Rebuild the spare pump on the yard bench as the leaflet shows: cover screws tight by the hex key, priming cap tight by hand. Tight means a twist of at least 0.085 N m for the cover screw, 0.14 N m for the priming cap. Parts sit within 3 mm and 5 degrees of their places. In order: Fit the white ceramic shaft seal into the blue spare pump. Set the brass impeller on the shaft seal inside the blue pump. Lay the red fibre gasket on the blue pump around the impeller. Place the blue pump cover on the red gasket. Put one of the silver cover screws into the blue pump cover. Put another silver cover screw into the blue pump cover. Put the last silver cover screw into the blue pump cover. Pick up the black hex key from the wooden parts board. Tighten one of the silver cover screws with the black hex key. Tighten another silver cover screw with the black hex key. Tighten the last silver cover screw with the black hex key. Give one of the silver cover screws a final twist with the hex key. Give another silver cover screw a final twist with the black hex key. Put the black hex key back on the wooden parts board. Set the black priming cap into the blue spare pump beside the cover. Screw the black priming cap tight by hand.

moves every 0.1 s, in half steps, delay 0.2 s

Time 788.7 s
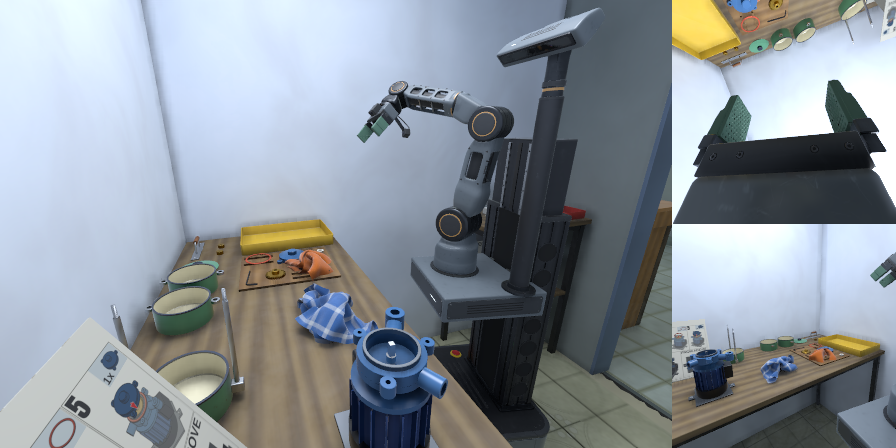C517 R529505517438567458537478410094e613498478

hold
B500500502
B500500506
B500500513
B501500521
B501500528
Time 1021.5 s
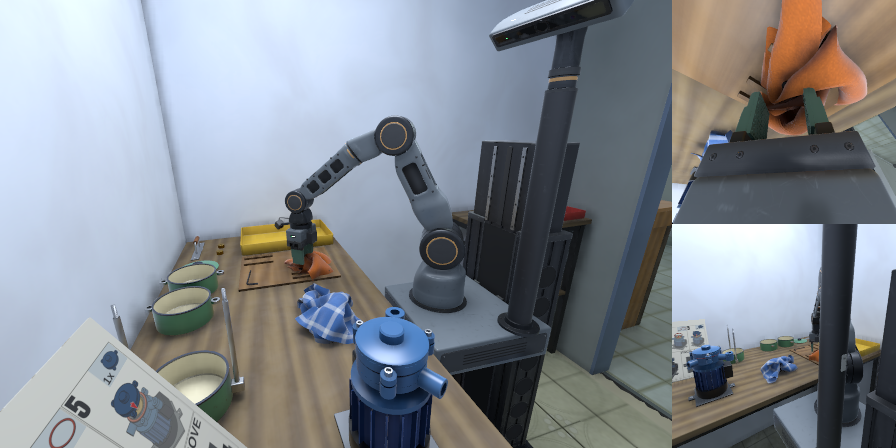C517 R472599475499600500543501590044e540504453

R498504501500488500500
R498508501502474499500
R498510501502470499500
R497510499499472498500
R497512499499478498500
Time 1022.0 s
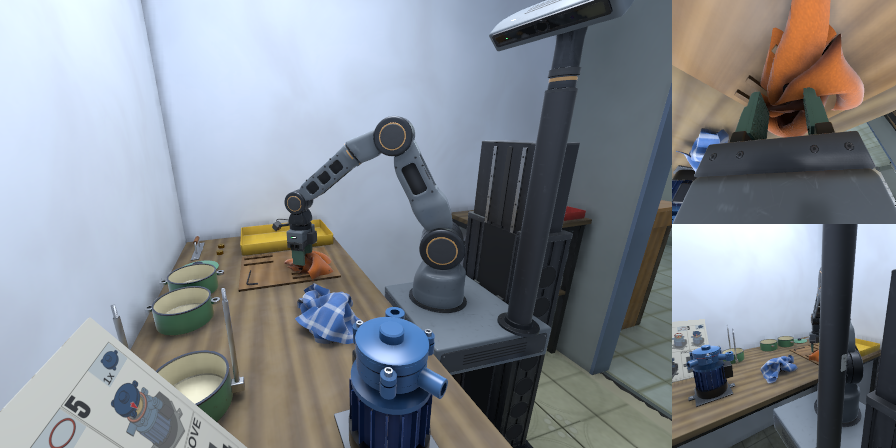C517 R472601475500600500530500596044e539504453

R498514501500486500500
R500516500
R500518500
R500512500500500500500
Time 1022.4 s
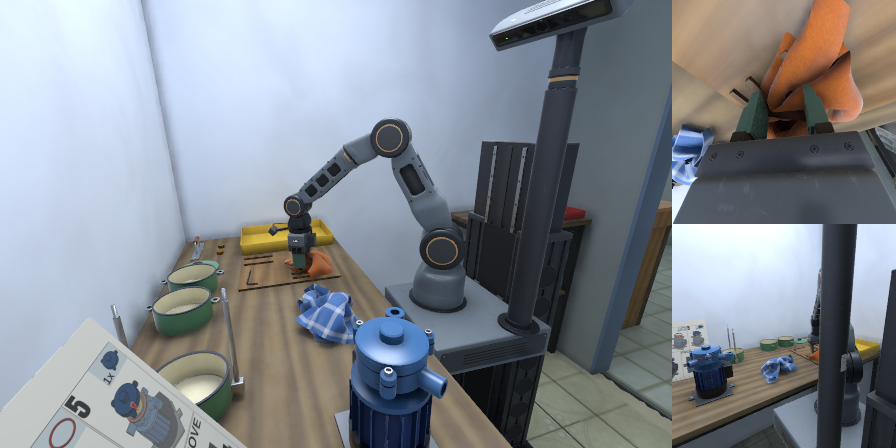C517 R472604475500600500518500598044e537505453

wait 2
R500500500500500500460
R500500500500500500460
R500500500500500500460
hold
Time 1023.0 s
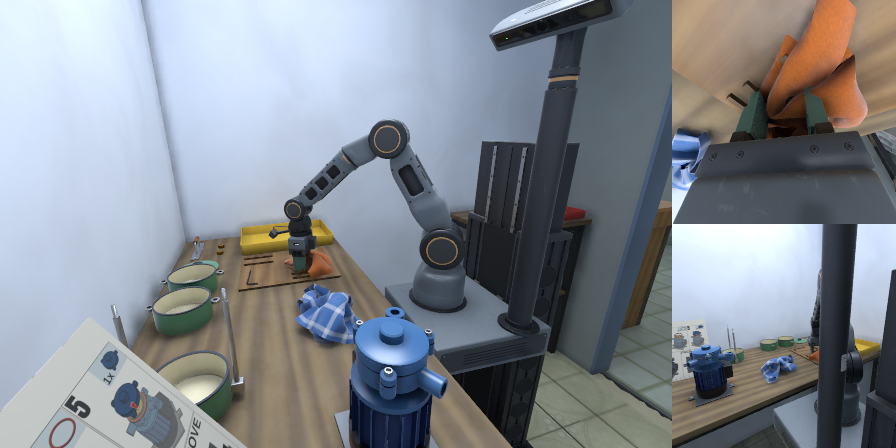C517 R472605475500600500518500598044e536506454

R500500500500500500460
R500500500500500500468
hold
hold
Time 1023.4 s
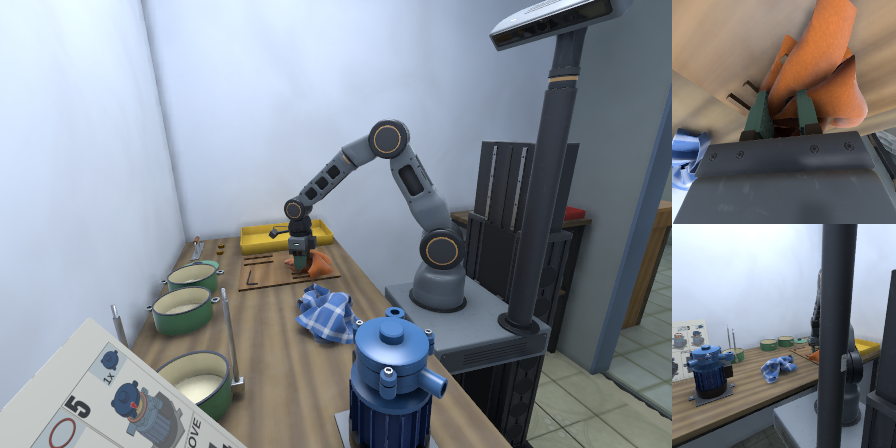C517 R472605475500600500518500598029e536506454

R500498500
R496484498500498500500
R493470497500496500500
R496476498
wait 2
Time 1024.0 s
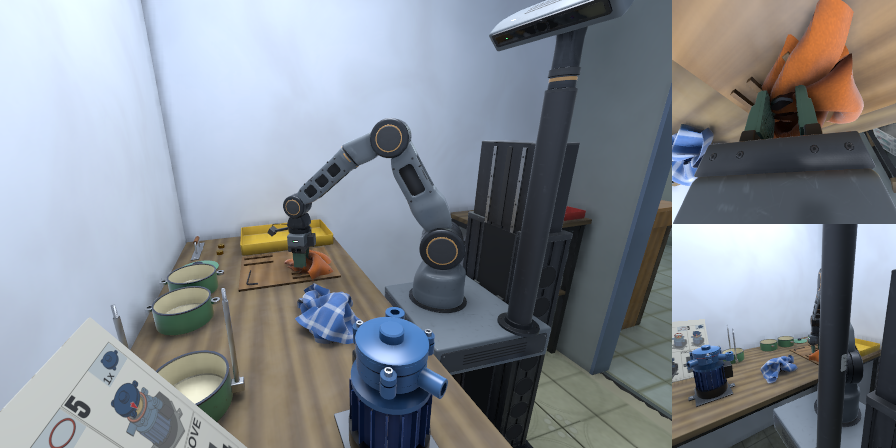C517 R471601475500600500517500599029e538505453

hold
R487480482500488500500
R477462462500476500500
R481454444500468500500
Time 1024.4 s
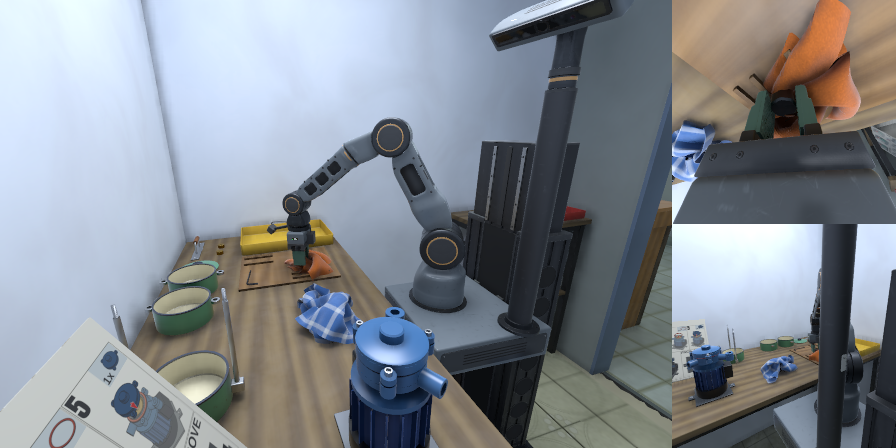C517 R470600474500600500513500599029e538505452

R492456435500464500500
R502460429500464500500
R507462426498464501500
R510466424497464499500
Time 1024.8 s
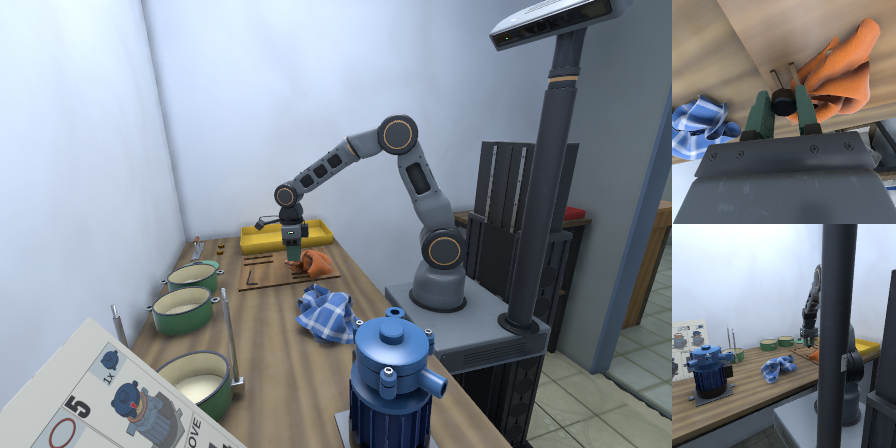C517 R468590460500600501488499599029e542502447

R515468424499464498500
R519470423500464500500
R521470422498464501500
R522472424499464498500
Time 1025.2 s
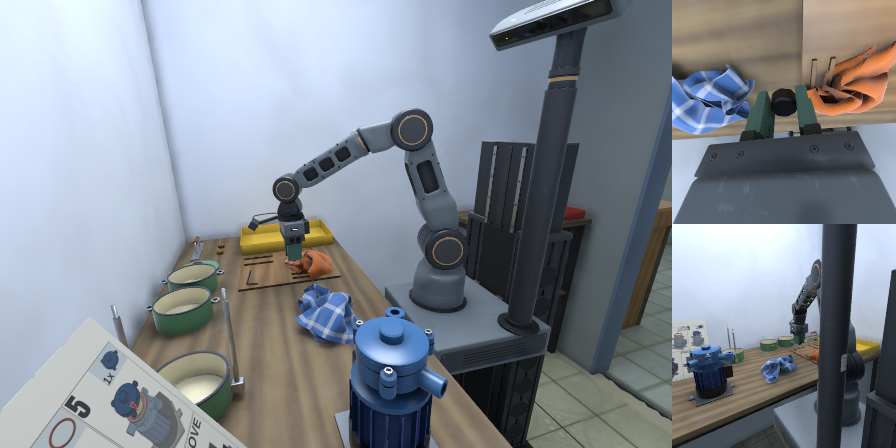C517 R471583444500600501462499592029e548500442

R522474424499464498500
R525476425500464500500
R529476424498464501500
R529476424498464501500
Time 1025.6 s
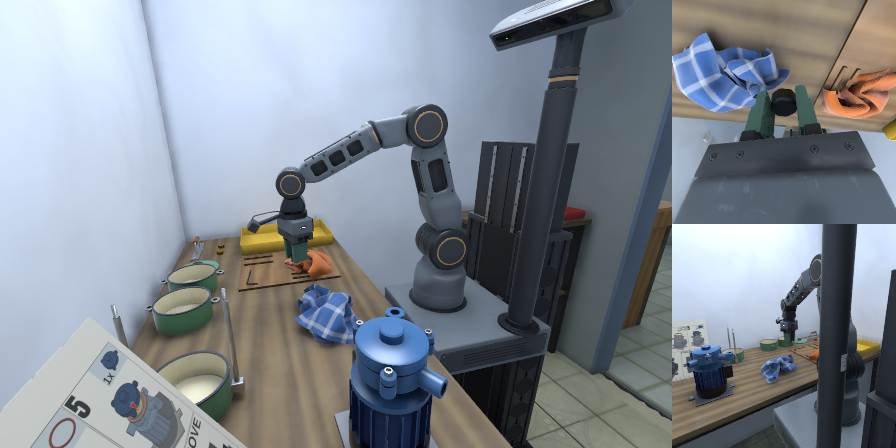C517 R475577427500600501438499579029e554499439

R529478424499464498500
R529478424499464498500
R532480425499464498500
R535480426500464500500
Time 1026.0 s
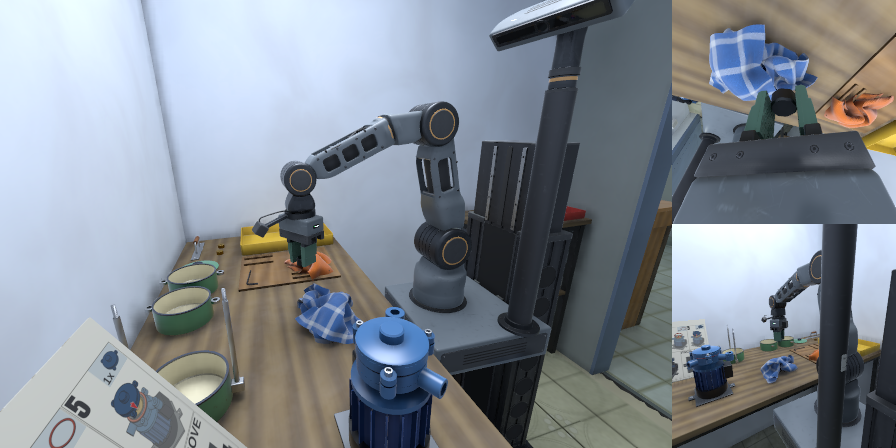C517 R482572411500600500419500559029e558498437

R535480426500464500500
R535480426497464499500
R535482426497464499500
R538484426499464498500
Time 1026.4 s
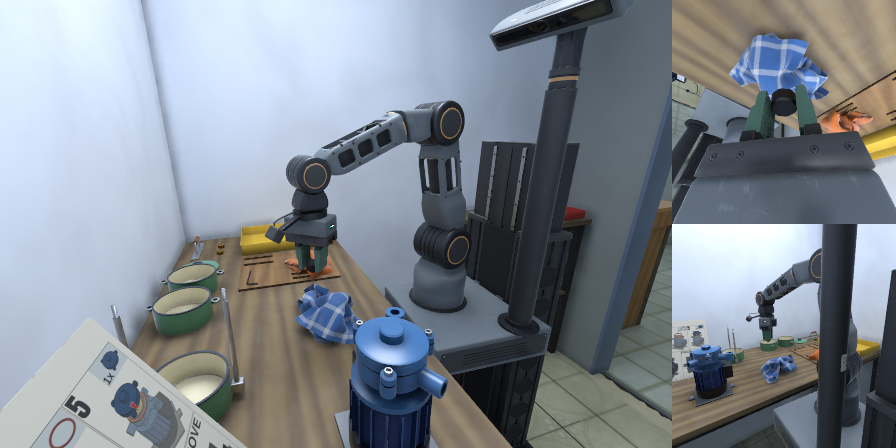C517 R489568394500600500406500535029e560498435

R540484427500464500500
R541484429500464500500
R542486430499464498500
R545486431499464498500
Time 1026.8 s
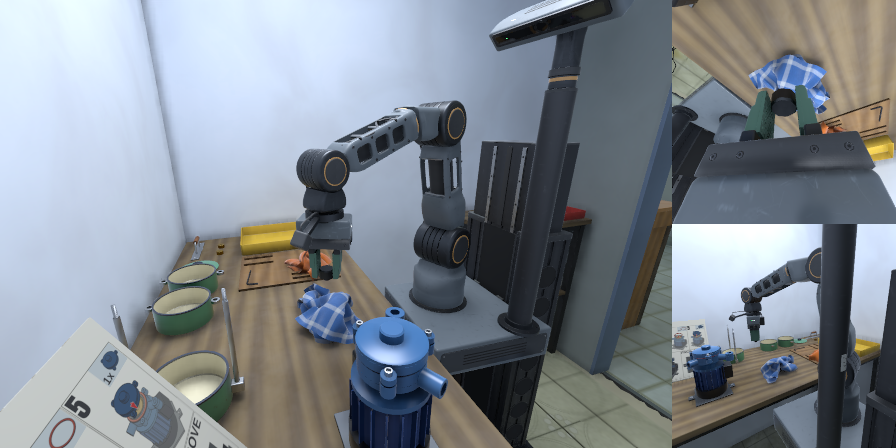C517 R498564379500600501400500508029e560498432

R548488432499464498500
R552490434498464501500
R554492438498464501500
R561496445500466500500
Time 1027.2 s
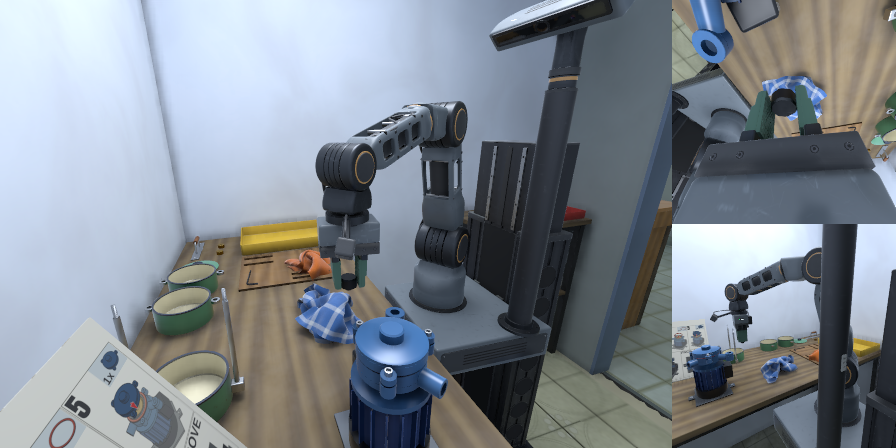C517 R508562364500600500402500481029e560498428

R562500456499468498500
R553508475499474498500
R538514494499474498500
R521510499500446500500
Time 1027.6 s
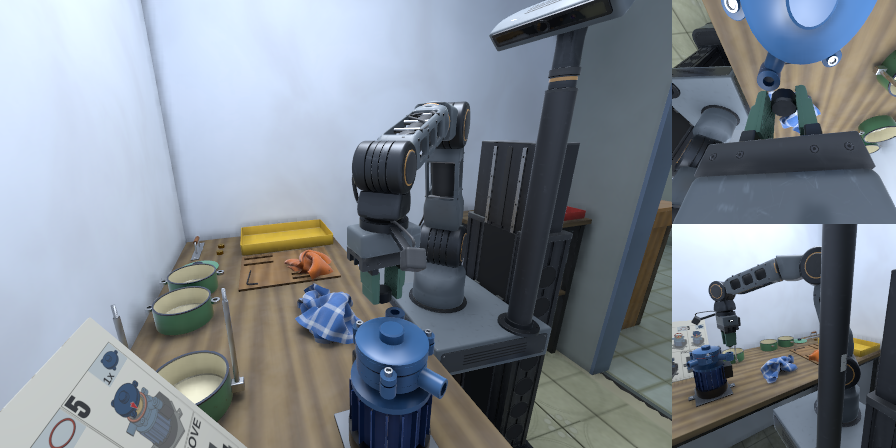C517 R520562354500600500409500459029e562499426

R507504500500414500500
R500500500500400500500
R498500501499398498500
R498500501500396500500
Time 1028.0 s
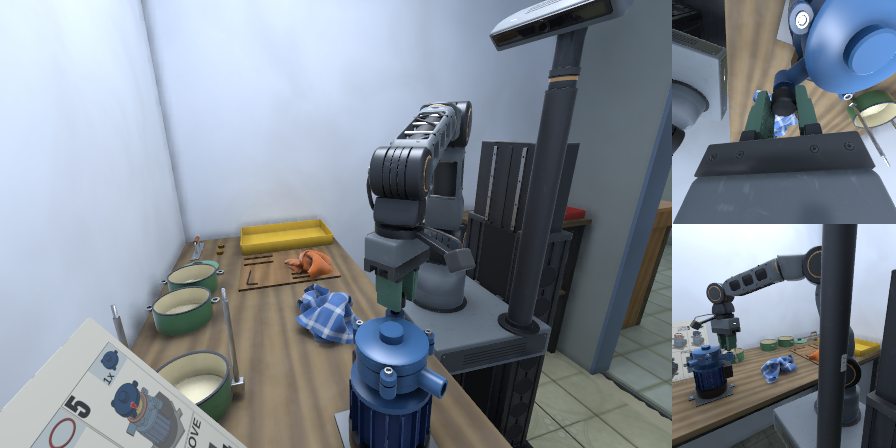C517 R523563354500600500444500417029e563498427

R498500501500396500500
R500500500500394500500
R500498500500394500500
R500500500500396500500
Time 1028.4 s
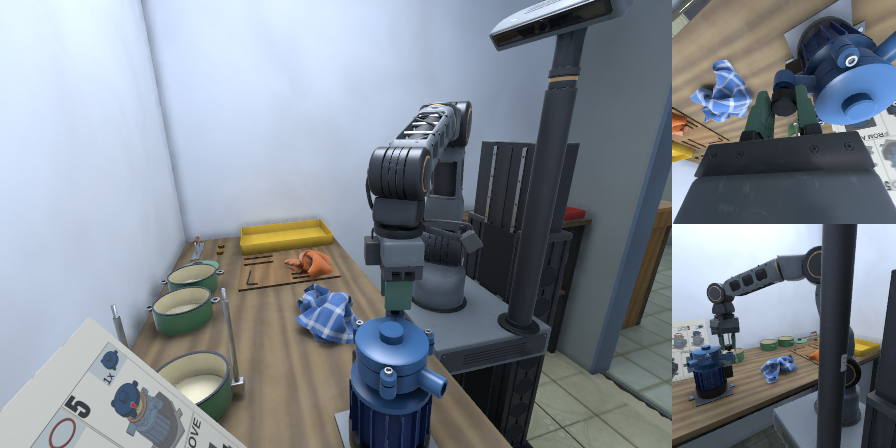C517 R523563354500600500519500402029e563498427

R500500500499404498500
R500500500499438498500
hold
R500500500500496500500
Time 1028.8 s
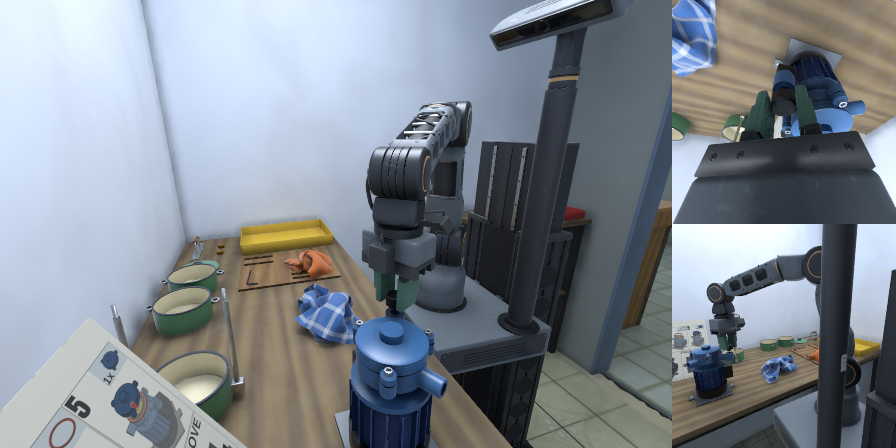C517 R523563354500600500574500433029e563498427

hold
hold
R500504500
R500510500
R500512500
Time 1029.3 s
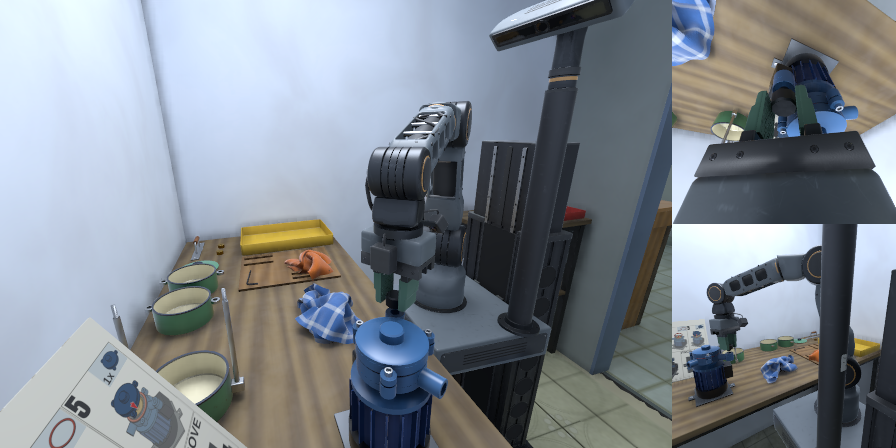C517 R523564354500600500576500434029e563498426

R500512500501508502500
R500508500501544502500
R500502500500582500500
R500500500500600500500
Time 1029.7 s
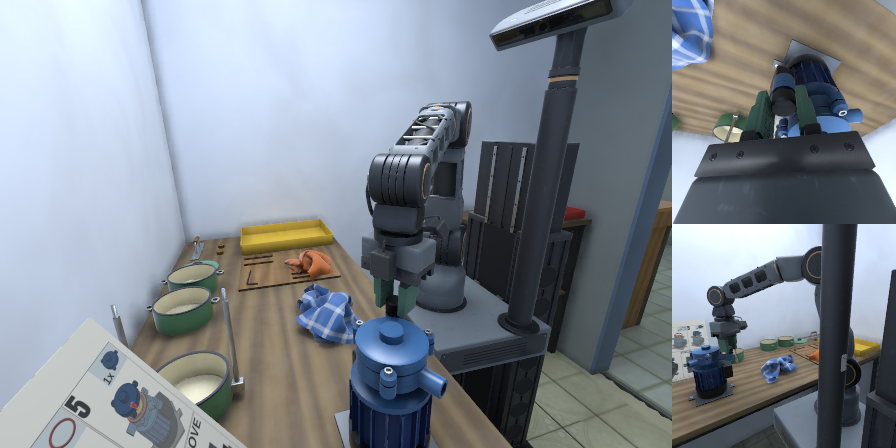C517 R523566354500600500566500425029e563499426

R500500500500604500500
R498500501500604500500
R498500501501606502500
R498500501501604502500
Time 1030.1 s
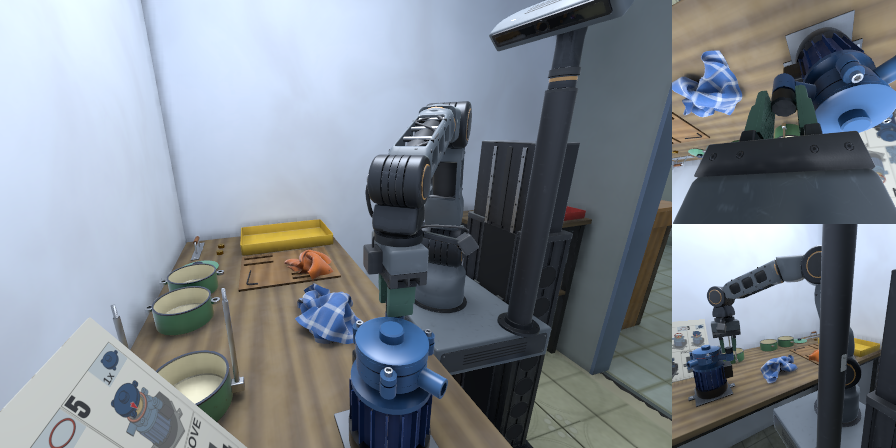C517 R523566354500600500496500400029e563499426

R500500500500606500500
R500500500501604502500
R500500500501604502500
R500500500501604502500
